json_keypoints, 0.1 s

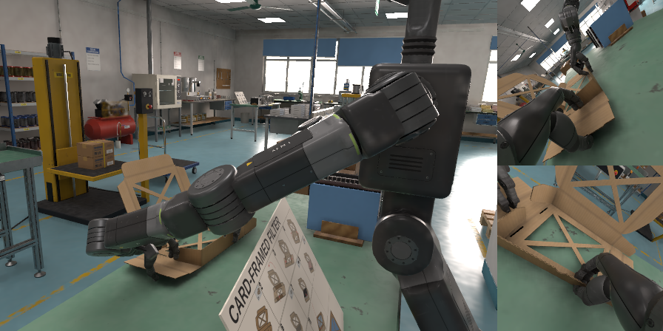R 444 -57 21, -20 12 -97, 97 -8 -21, 0, tips 15 40 123, 24 50 124, 5 52 123, -10 42 56, -21 41 51. L 522 184 29, -1 -37 -93, 4 93 -37, 60, tips 15 -9 124, 23 -84 126, 6 -84 125, -10 -40 66, -21 -39 60. Base. Camera -7 856 502, 40 -89 -23, -91 -41 4
{"right": {"points": [468.3, -70.8, 138.1, 434.3, -55.8, 23.6, 453.8, -57.3, 19.4], "thumb": [15.0, 39.9, 123.3], "index": [24.1, 50.4, 123.9], "middle": [5.5, 51.7, 123.2], "ring": [-9.6, 42.4, 56.1], "little": [-21.5, 40.9, 51.3]}, "left": {"points": [523.3, 228.6, 140.3, 523.5, 220.9, 14.0, 520.3, 146.3, 44.1], "thumb": [14.9, -8.8, 124.1], "index": [23.5, -84.4, 125.5], "middle": [6.4, -84.2, 125.1], "ring": [-9.8, -40.0, 66.4], "little": [-21.4, -39.1, 59.8]}, "base": [0.0, 0.0, 0.000]}

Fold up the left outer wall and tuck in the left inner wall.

{"right": {"points": [461.4, -69.7, 122.1, 432.1, -55.3, 6.2, 451.7, -56.8, 2.8], "thumb": [20.1, 74.0, 104.5], "index": [19.1, 35.4, 116.0], "middle": [4.7, 38.0, 114.7], "ring": [-10.6, 43.4, 56.1], "little": [-21.3, 41.4, 51.3]}, "left": {"points": [522.8, 228.5, 140.1, 522.9, 220.3, 13.9, 519.9, 146.3, 44.0], "thumb": [14.9, -10.3, 124.6], "index": [23.5, -84.7, 125.5], "middle": [6.4, -84.3, 125.1], "ring": [-9.8, -39.9, 66.5], "little": [-21.1, -38.8, 60.3]}, "base": [0.1, 0.0, 0.000]}
